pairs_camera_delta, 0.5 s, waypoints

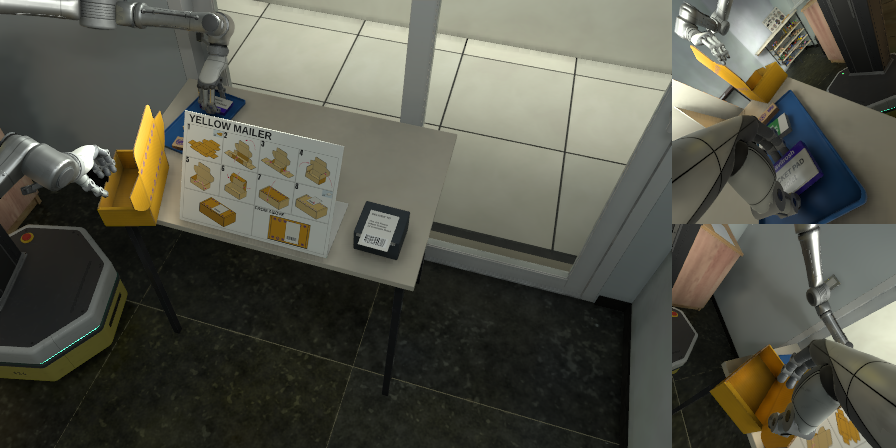R -564 -100 1472, 25 48 84, -18 -83 53, 44, tips 14 20 134, 25 81 136, 7 81 136, -11 82 132. L -377 -381 1913, 13 66 74, 40 -71 57, 53, tips 13 -16 134, 25 -85 135, 7 -85 136, -12 -83 131. Base. Camera 2090, -1 -61 -79

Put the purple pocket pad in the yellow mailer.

R: position x=+0 y=+0 z=+0 thumb thumb_x=+0 thumb_y=+0 thumb_z=+0 middle middle_x=+0 middle_y=-1 middle_z=+0 | L: position x=-10 y=-43 z=-69 rotation rx=-0.1 ry=-0.9 rz=-0.6 grip=-15 thumb thumb_x=+1 thumb_y=-18 thumb_z=-3 index index_x=-1 index_y=+10 index_z=-1 middle middle_x=+0 middle_y=+7 middle_z=-1 ring ring_x=+0 ring_y=+3 ring_z=-1 | base forward=+0 left=+0 turn_left=+0.0
